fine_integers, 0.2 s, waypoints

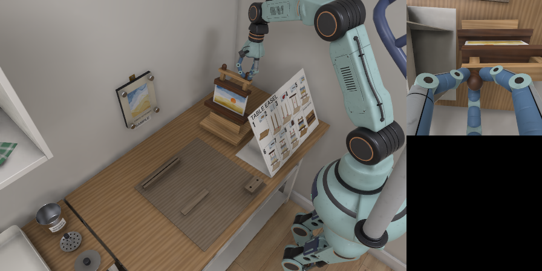R 472 -254 1088, 4 22 -98, 73 -68 -12, 16, tips 0 -15 146, 14 8 146, -15 8 146. Base. Camera 185 776 1862, 30 -61 -73, -91 -42 -2
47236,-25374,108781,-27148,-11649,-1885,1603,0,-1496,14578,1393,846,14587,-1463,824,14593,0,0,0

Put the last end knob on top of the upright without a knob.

47263,-25289,108339,-27151,-11646,-1889,96,-100,-955,14344,495,505,14185,-243,202,13928,-23,1,0
